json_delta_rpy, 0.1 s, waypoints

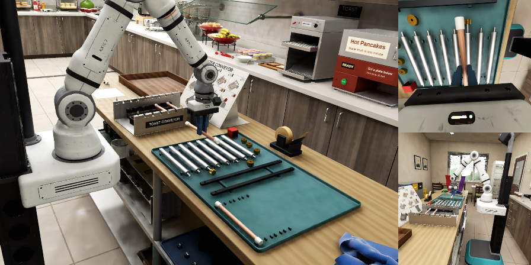R 497 -59 132, 0 0 -100, -100 -6 0, 11. Base. Camera -152 -1054 635, 50 77 -39, 85 -52 6

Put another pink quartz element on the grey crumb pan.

{"arm": {"position": {"x": 7.3, "y": 35.3, "z": 3.8}, "rotation": {"roll": 0.3, "pitch": -0.3, "yaw": -2.2}, "grip": 0.08}, "base": {"forward": -0.3, "left": 0.0, "turn_left": 0.0}}
